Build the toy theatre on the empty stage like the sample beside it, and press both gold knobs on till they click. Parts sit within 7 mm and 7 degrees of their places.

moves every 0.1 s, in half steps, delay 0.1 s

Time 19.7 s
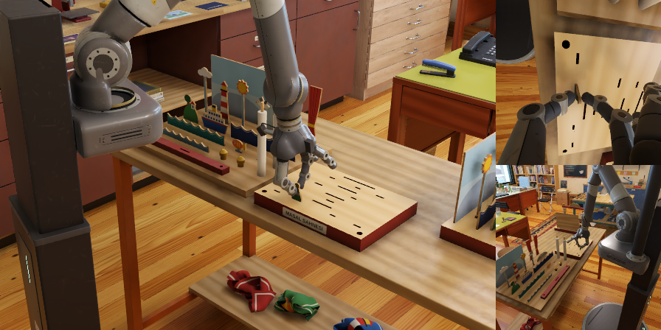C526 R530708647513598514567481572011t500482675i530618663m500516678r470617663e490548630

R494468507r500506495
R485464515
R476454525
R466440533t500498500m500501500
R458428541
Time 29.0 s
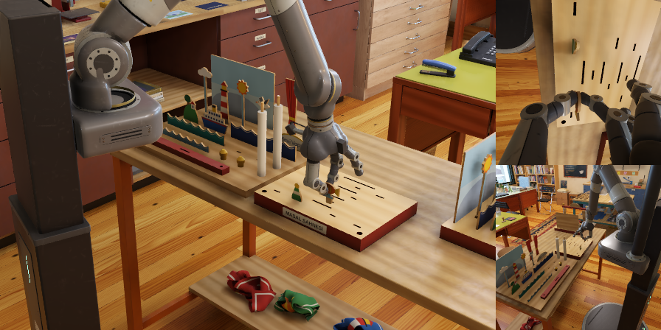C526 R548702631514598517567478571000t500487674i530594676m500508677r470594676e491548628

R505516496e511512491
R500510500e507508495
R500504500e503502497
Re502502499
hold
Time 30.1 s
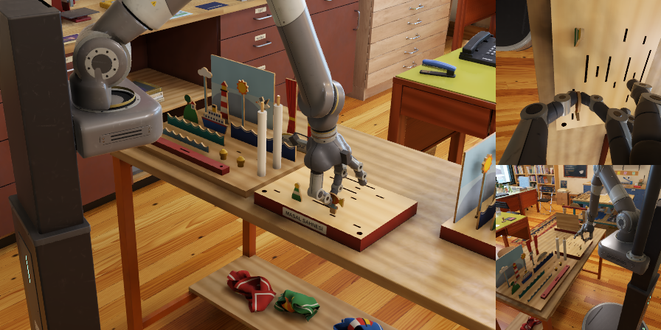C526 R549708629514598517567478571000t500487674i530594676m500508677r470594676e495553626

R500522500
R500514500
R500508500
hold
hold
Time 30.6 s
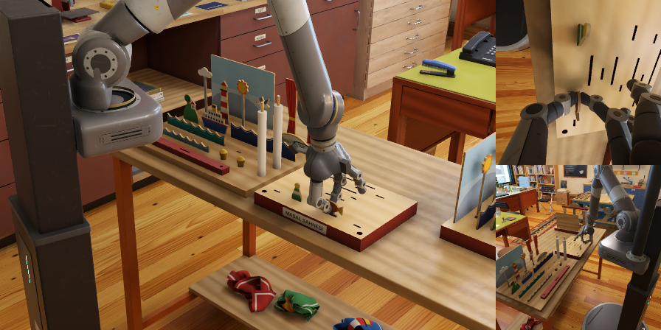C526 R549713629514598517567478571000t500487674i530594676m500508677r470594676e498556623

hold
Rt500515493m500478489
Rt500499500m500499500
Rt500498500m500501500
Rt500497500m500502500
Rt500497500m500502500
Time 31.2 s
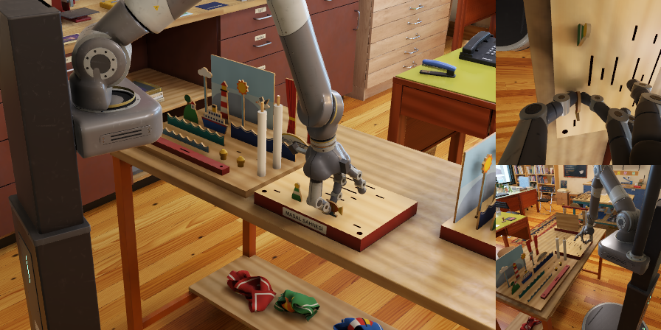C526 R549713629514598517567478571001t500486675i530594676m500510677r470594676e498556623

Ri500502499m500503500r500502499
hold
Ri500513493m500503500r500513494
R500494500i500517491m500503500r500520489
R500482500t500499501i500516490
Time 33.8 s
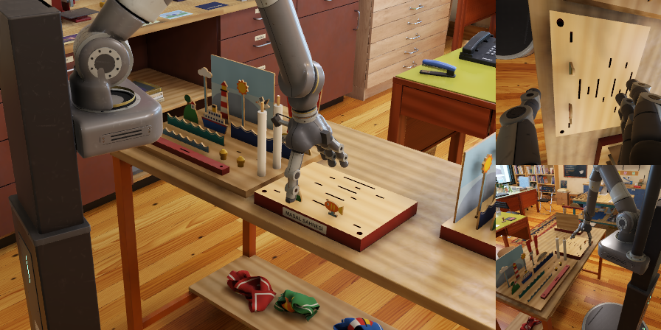C526 R539700641514598517567478571148t500414678i530592677m500585680r470592677e486544631

R498500501t500500498i500495500m500497499r500495500
R494494507t500510499i500487500m500489499r500487500
R487484516t500511500m500488500r500488500
R475468530t500510500i500489500m500489500r500488500
R464454543t500508500i500489500m500488500r500488500
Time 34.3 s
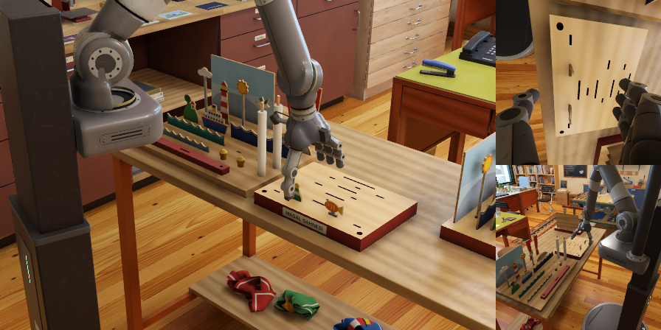C526 R537698642514597517567478571139t500417676i530580678m500579678r470580678e484542632

R455444553t500507500i500488500m500488500r500488500
R449438560t500506500i500489500m500489500r500488500
R448434562499500503500t500507499i500489500m500488500r500488500
R448436564t500507499i500488500m500488500r500488500
R448440564t500509499i500488500m500488500r500488500
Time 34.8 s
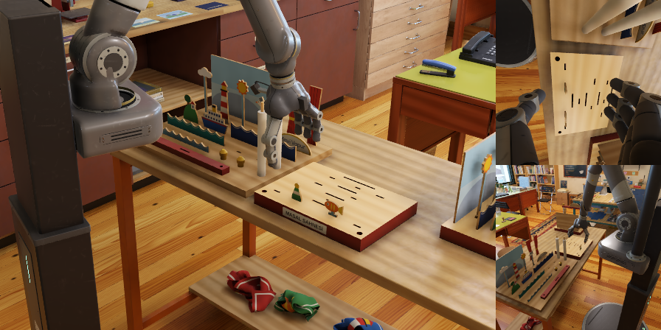C526 R525682657514598517567478571111t500428676i530563678m500562678r470562678e463531640

R445442566t500509500i500488500m500488500r500488500
R444446568498500501500t500510500i500488500m500488500r500488500
R441452572t500511500i500488500m500488500r500488500
R439464577497500503500t500511500i500488500m500488500r500488500
R439480577t500511500i500488500m500488500r500488500e456496514
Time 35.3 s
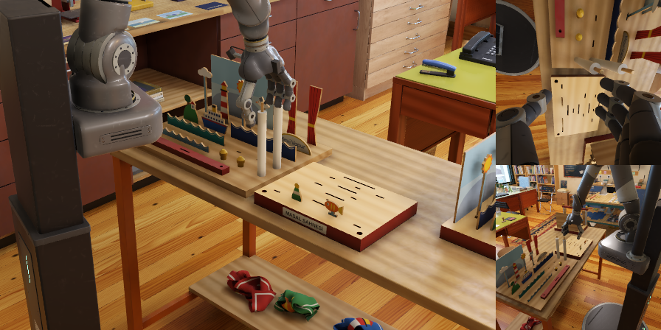C526 R509667676514598516567479571080t500440676i530545678m500544678r470543678e441523641

R437500580497500503500t500512500i500488500m500488500r500488500
R434516581495500504500t500512500i500488500m500488500r500488500
R436530576493500505500t500512500i500487500m500488500r500488500
R437540573496500506500t500512500i500487500m500488500r500488500
R439546572497500503500t500512500i500494500m500494500r500494500
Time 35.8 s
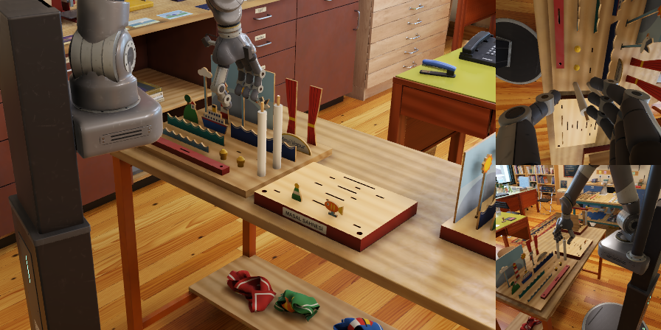C526 R491668697511599511568484572046t500457676i530527678m500526678r470526678e433524650

R440548570499500503500t500512500i500495500m500495500r500496500
R439550568t500512500r500498500
R441552567501500502500t500512500
R441552567t500503499i500497499m500497499r500497499
R442552569t500511496i500493498m500494498r500493498
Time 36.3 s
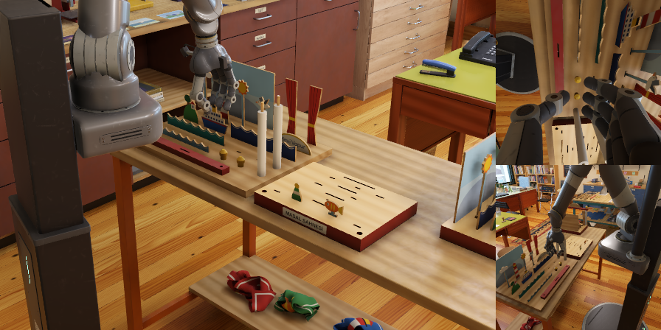C526 R476680714509599509568488572022t500472676i530518678m500518678r470518678e428533668

R441552567t500502500i500499500m500500499r500499500
R443552567t500508498i500497499m500498499r500497499e465548557
R445552566t500499502i500503501m500503501r500504501
R444552564t500501500i500501500m500500501r500501500
R450548557t500499502i500503501m500503501r500503501
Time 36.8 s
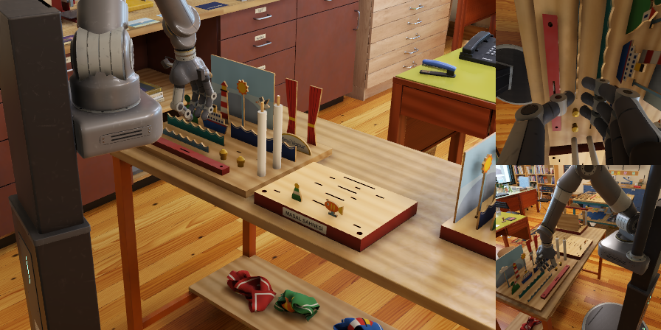C526 R458697735508599508568488572010t500481674i530514677m500515677r470514677e419546685

R459540547t500500501
R469530534
R479522524i500501500
R490516513
R499512503
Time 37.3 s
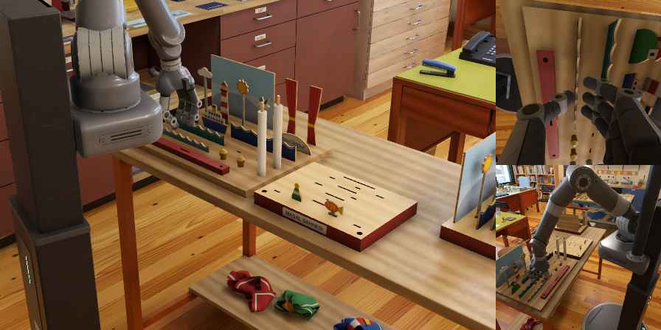C526 R447707746509599509568488572014t500480676i530517678m500518678r470517678e412557693

hold
R500500500
hold
hold
R502510499
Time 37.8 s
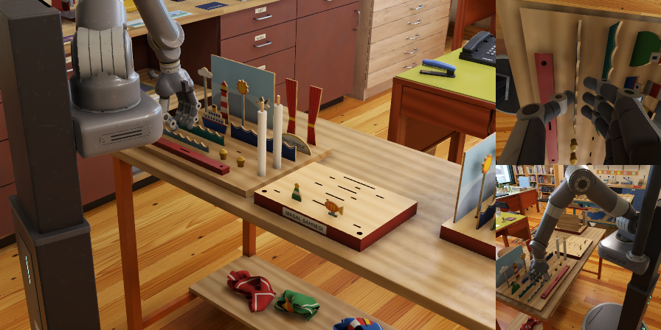C526 R447709748508599509568487572014t500480676i530517678m500518678r470517678e413558694

R501520497
R500532500
R500540500
R501534497
R501520497
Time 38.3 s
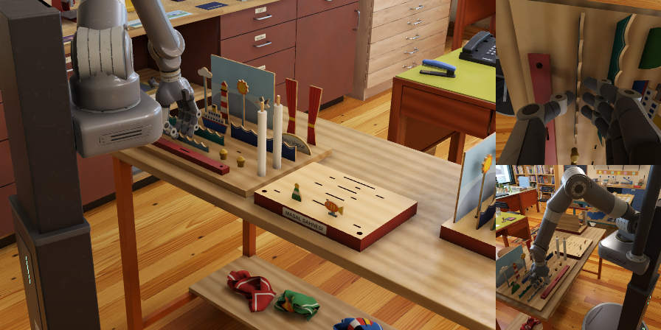C526 R447717747508599509568488572014t500480676i530517678m500518678r470517678e414562698

R500508500500500500500
hold
hold
Rt500504500i500495500m500495500r500495500
hold
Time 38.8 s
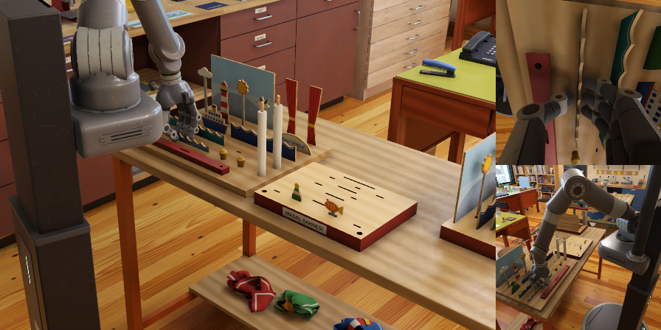C526 R447718747508599509568488572013t500481675i530517678m500518678r470517678e415564699

Ri500495500m500495500r500495500
Rt500504501i500495500m500495500r500495500
Ri500495500m500495500r500494500
Rt500504501i500499500m500494500r500500499
Rt500505498i500496498m500497498r500496498
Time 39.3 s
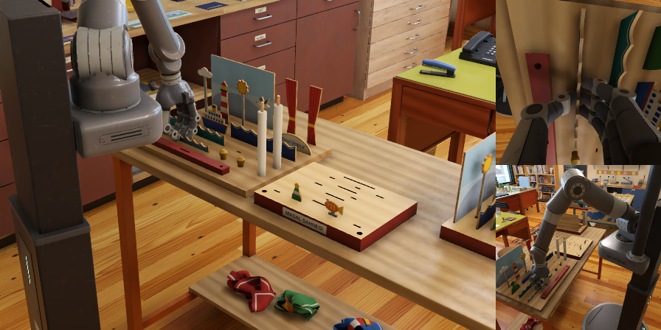C526 R447718747508599509568488572002t500486676i530511679m500511679r470511679e415564699

Rt500516491i500490495m500491495r500490495
Rt500526484i500484492m500485492r500484493
Rt500528483i500483492m500484492r500483492
R500498500m500484493
R499490498t500526485r500483493
R499482498
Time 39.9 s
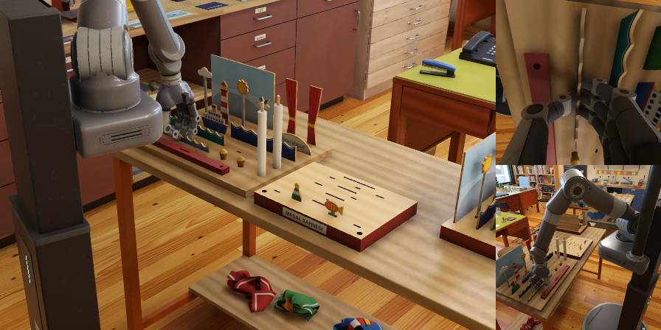C526 R447718747508599509568488572000t500488674i530510678m500510678r470510678e415564699

R500474500
R500474500
R499482498
R500490500
hold
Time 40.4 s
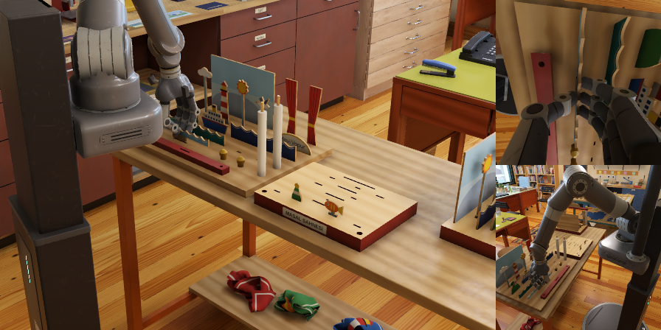C526 R447713747508599509568488572000t500488674i530510678m500510678r470510678e414560696

hold
hold
R506492489
R512484476
R521472457
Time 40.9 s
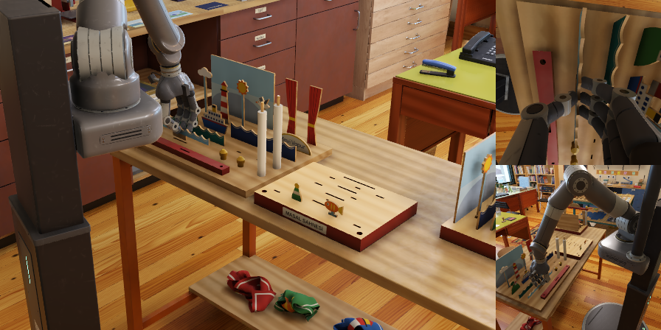C526 R447711746509599509568488572000t500488674i530510678m500510678r470510678e414559695

R531464438
R539458421
R542456414
R546456412
R548456411
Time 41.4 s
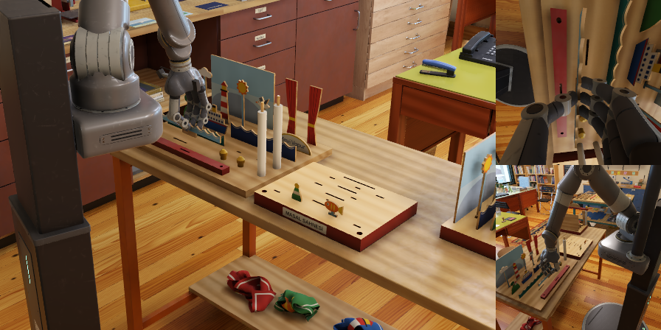C526 R457700726508599510568487572000t500488674i530510678m500510678r470510678e423546684

R547458409
R549462409
R552464410
R552468412
R555472413e524474443
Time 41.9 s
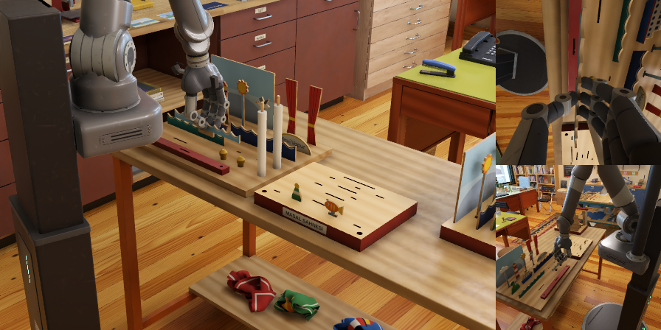C526 R471689701508599510568487572000t500488674i530510678m500510678r470510678e434532666

R559476411e526478446
R564480413
R569486416499500498500
R574492418
R579496424
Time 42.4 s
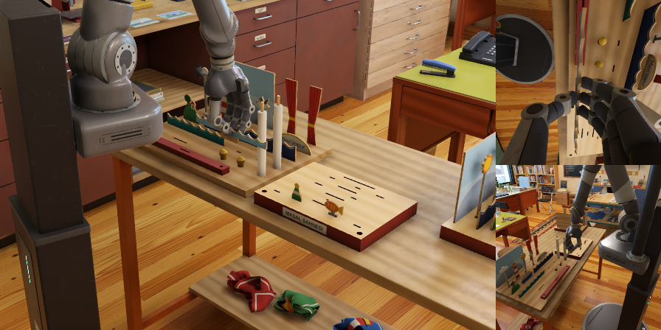C526 R489683677509599510568487572000t500488674i530510678m500510678r470510678e444526650

R584500431
R588502436499500498500
R592506441
R592512445
R593520447
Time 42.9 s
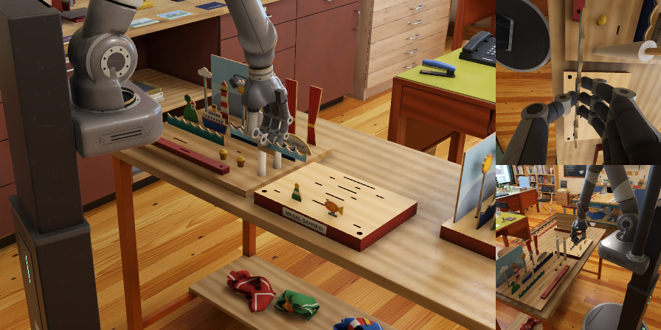C526 R514684659509599510568487572000t500488674i530510678m500510678r470510678e458529641

R594526449
R590534450e572540486
R584542451e572546486
R573554457e570550482
R557560466e566552482
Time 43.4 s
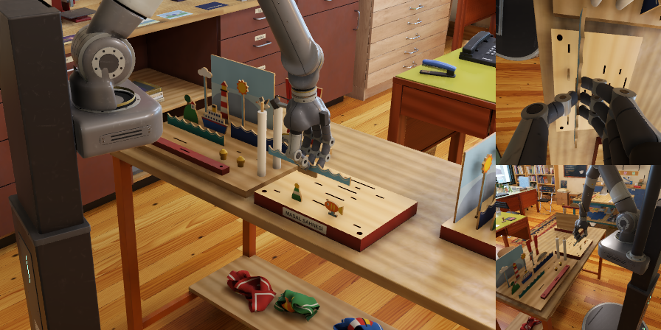C526 R536692647509599510568487572000t500488674i530510678m500510678r470510678e479539637

R537556479e552544485
R520548490e538534487
R506536498e525524492
R500524500e514514497
R500512500501500497500e507506497
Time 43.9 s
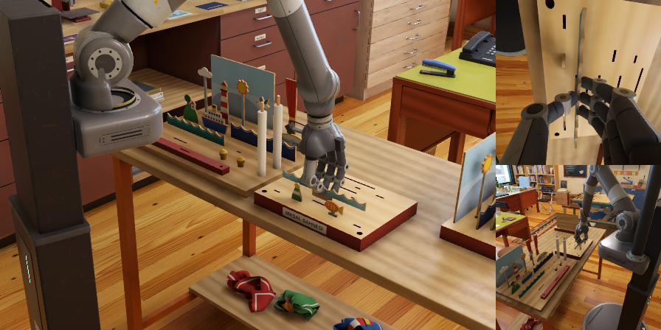C526 R546707641509599510568487572000t500488674i530510678m500510678r470510678e492551634

R500504500e503502497
Re499500498
hold
hold
hold
R501502502
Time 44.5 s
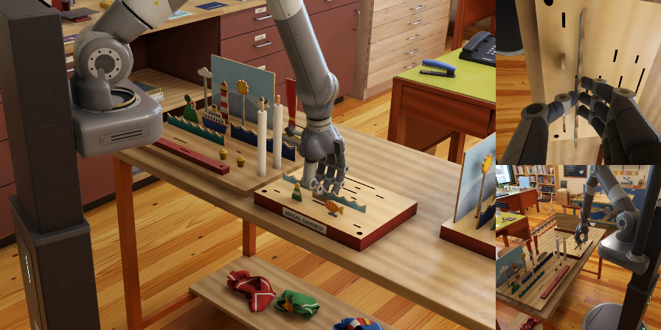C526 R546708641510599510568486572000t500488674i530510678m500510678r470510678e493552633

R499506503
R499516503
R500522500
R502524499
R500524500
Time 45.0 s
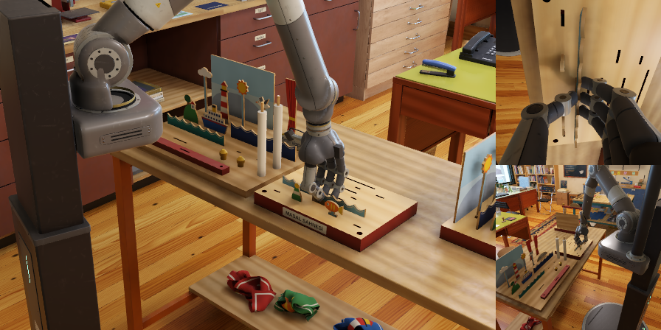C526 R546712642510599510568486572000t500488674i530510678m500510678r470510678e495554633

R498516501
R500506500
hold
R500502500
hold
Rt500526486m500483492r500483492
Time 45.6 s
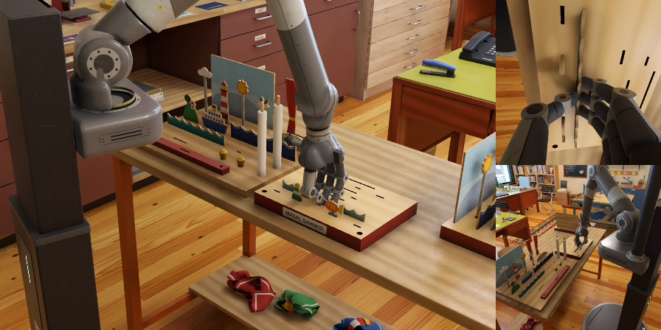C526 R546715642510599510568486572000t500488674i530510678m500510678r470510678e497557632

Rt500520490i500487495m500487494r500487494
Rt500507497i500496498m500496498r500495498
Rt500499500i500501500m500501500r500501500
Rt500498500i500502500m500502500r500502500
Rt500497500i500503500m500503500r500503500
Rt500496500m500503500r500503500
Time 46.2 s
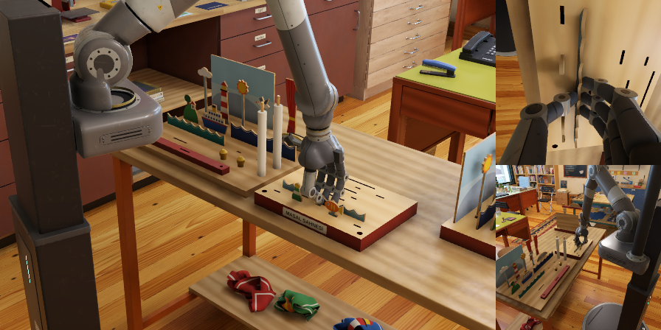C526 R546715642510599510568486572003t500487674i530513678m500513678r470513678e497557633

Ri500502500
Rt500496501
R499500498t500496501
R499490498t500496501
R497480499t500496501
R494474502t500499501i500502500m500501500r500502500
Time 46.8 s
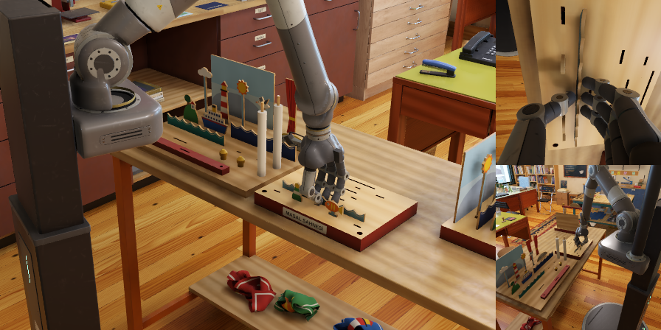C526 R546713642510599510568486572009t500483674i530515678m500515678r470515678e497556632

R487470505t500499501
R473458513m500501500
R456444520t500499501i500501500m500502500
R442432528i500501500
R433428532m500501500
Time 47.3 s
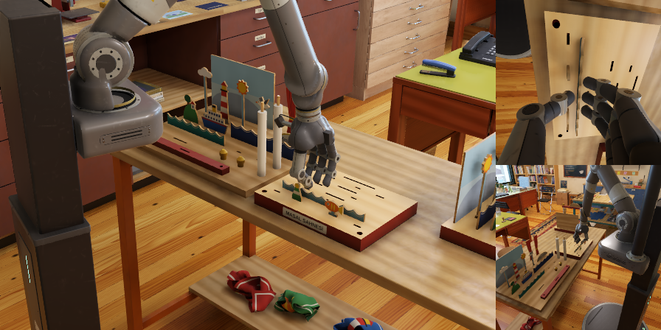C526 R540703644510599510568485572012t500481675i530517678m500516678r470517678e488547634

R429428538
R426432541
R422440547
R420446552
R420456558501500502500
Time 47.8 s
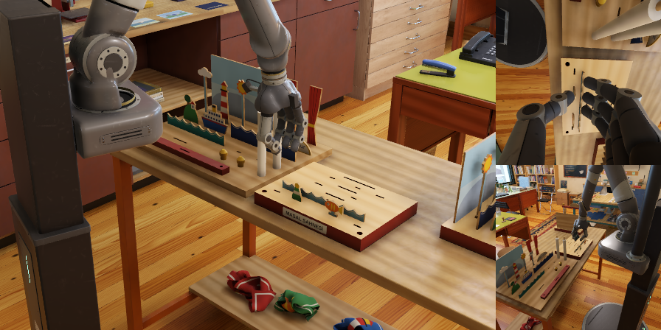C526 R520684655511599510568485572013t500481676i530517678m500517678r470517678e463530638

R421466565502500499500
R420476569
R422484573
R424492579503500501500
R428498583
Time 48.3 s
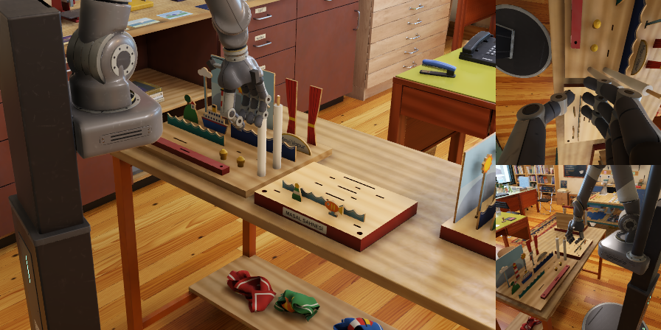C526 R497675673512599511568484572013t500481676i530517678m500517678r470517678e443523640

R437504588502500499500
R443508593
R451510598504500498500e473514554
R461510600e475520560
R466514602e480524562
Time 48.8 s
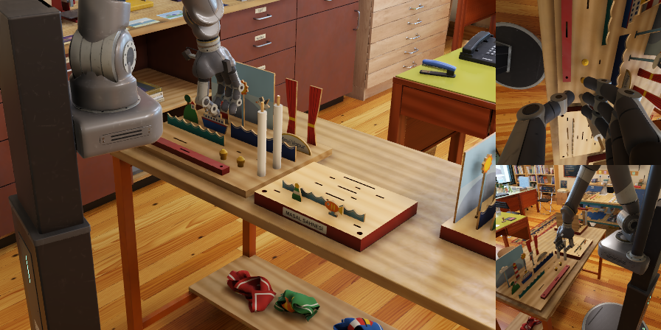C526 R480677698513598513568482571013t500481676i530517678m500517678r470517678e433525651

R469516603502500499500e480528562
R471516605504500498500e478532563
R473516604e477534561
R471518603e479538560
R471518603e478542557
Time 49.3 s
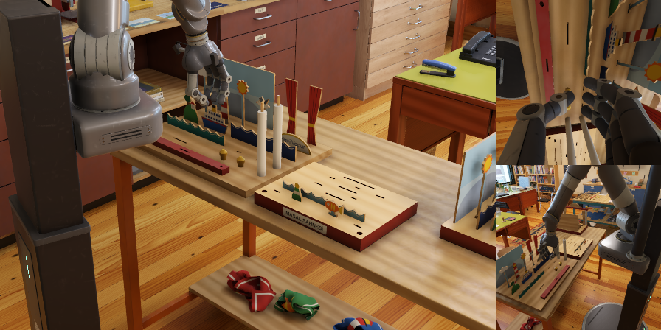C526 R470681730514598514568480571013t500481676i530517678m500517678r470517678e426534670

R471518603e475544556
R471518603e477546555
R471518603e476550553
R468518602
R468518602
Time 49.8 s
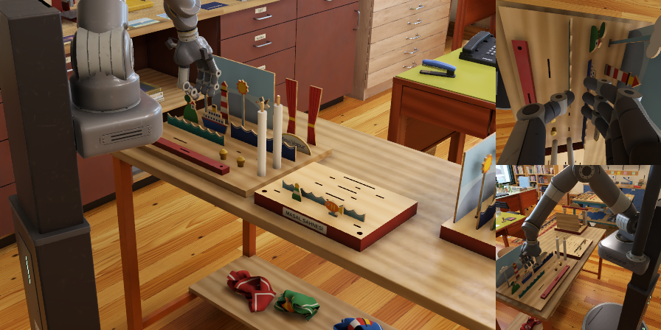C526 R462687758514598514568481571013t500481676i530517678m500517678r470517678e419547686

R471518598504498498500
R475518588
R476516574
R483512554
R489510537
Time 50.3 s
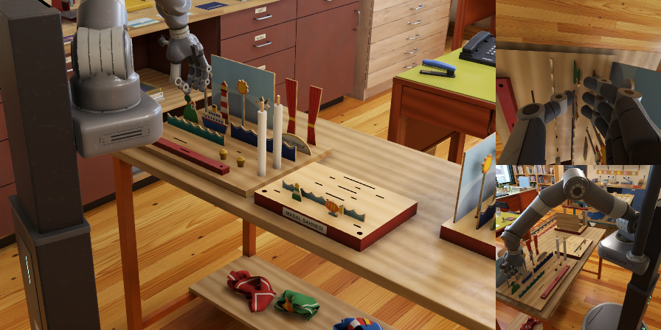C526 R454692783515598514567480571013t500481676i530517678m500517678r470517678e414564698

R497510519
R500510506
hold
R500500500
hold
hold
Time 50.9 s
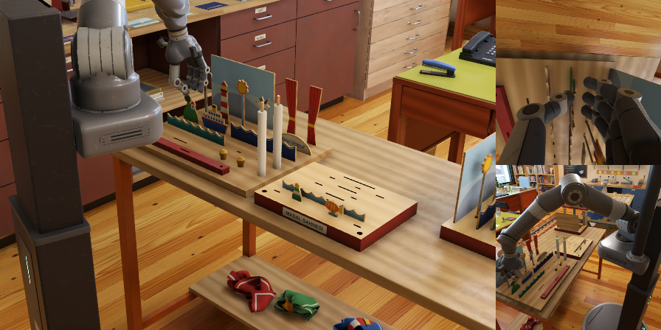C526 R453694786515598515567479571013t500481676i530517678m500517678r470517678e414568701

R500512500
R502528499
R502550499
R499568498
R499570498
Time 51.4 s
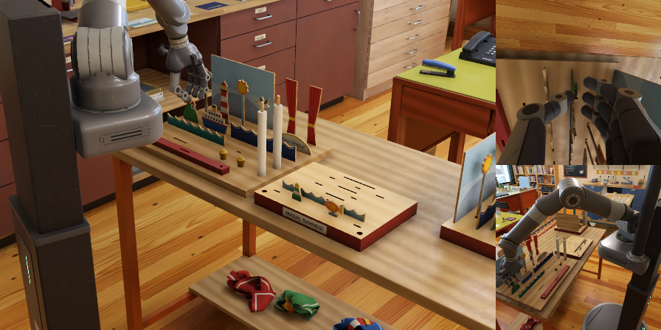C526 R453700786514598515567479571013t500481676i530517678m500517678r470517678e415572703

R500560500
R500542500
R499526498
R499512498
hold
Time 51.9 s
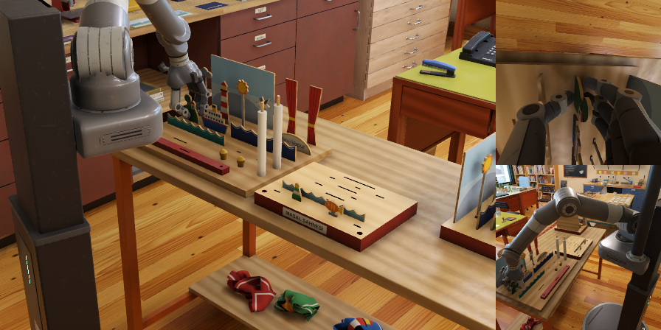C526 R453715786515598515567479571013t500481676i530517678m500517678r470517678e416581707

hold
Rt500504500i500496500m500495500r500495500
Rt500505500i500495500r500494500
Rt500505500i500495500m500495500r500494500
Rt500505500i500495500m500494500r500494500
Rt500505500i500495500m500494500r500495500
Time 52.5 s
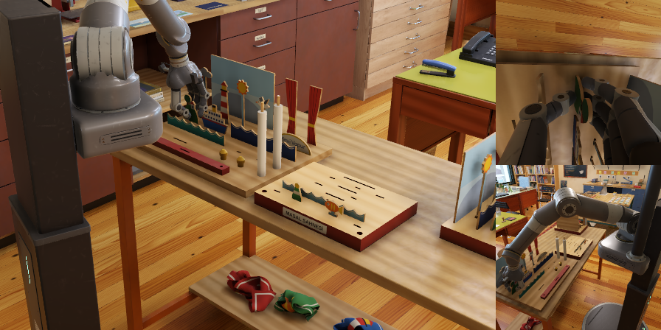C526 R453715786514598515567479571005t500485676i530513678m500513678r470512679e416581707

Rt500500499i500498500m500498500r500499500
Rt500512495i500494497m500494497r500493497
Rt500523488i500489494m500489494r500487493
Rt500531482i500485492m500484492r500483491
R502492499i500485493
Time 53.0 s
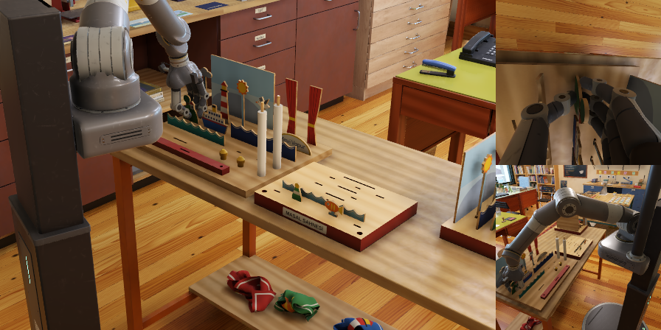C526 R453715786514598515567479571000t500486676i530510678m500510678r470510679e416581707

R502484499r500483492
R500476500
R500474500
R500478500
R500486500
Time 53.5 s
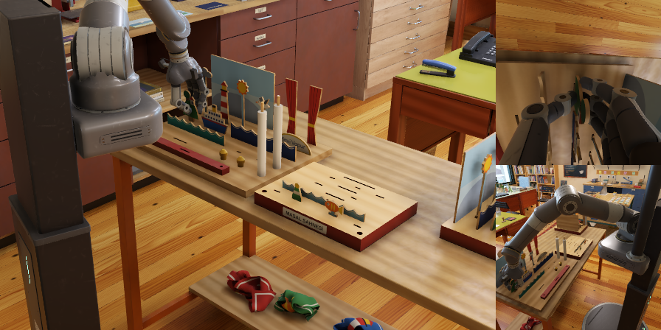C526 R453711786514598515567479571000t500488675i530510677m500509678r470509678e416578706

R500494500
hold
hold
R496490495
R492476486
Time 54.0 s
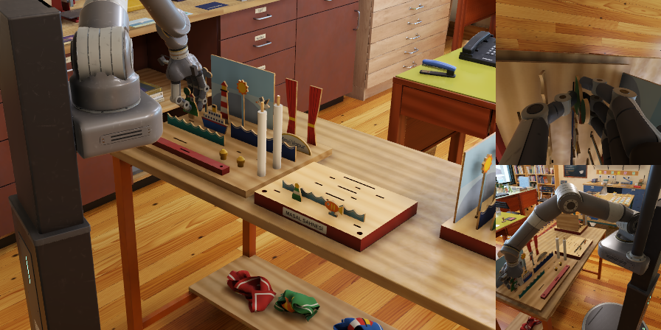C526 R453709786514598515567479571000t500488675i530510677m500509678r470509678e416577705

R492458469
R496446452
R508438436498500501500
R524438426e504426453
R539444421e515430451
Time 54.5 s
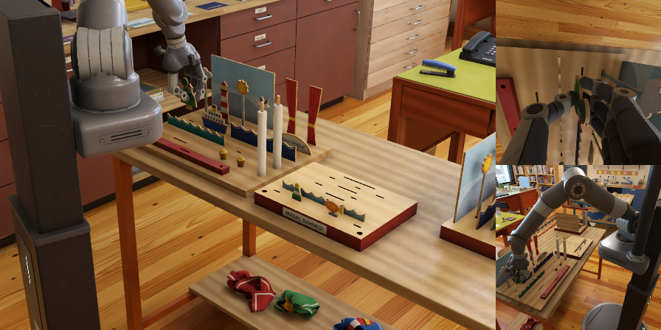C526 R452697776514598516567479571000t500488675i530510677m500509678r470509678e414563698

R550448421e525436451
R556452421e532442452
R557456423496500502500e534448451
R560458424e534454451
R562460425e533458450
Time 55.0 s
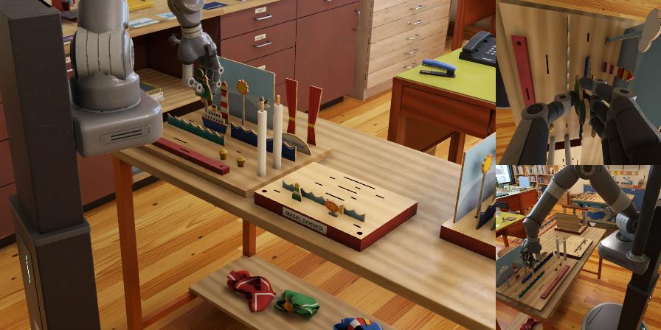C526 R467682752514598515567480572000t500488675i530510677m500509678r470509678e421545684

R564460424e533462450
R564462424499500503500e532464450
R564462424e530468451
R564464424e527472450
R561464423496500502500e525474449
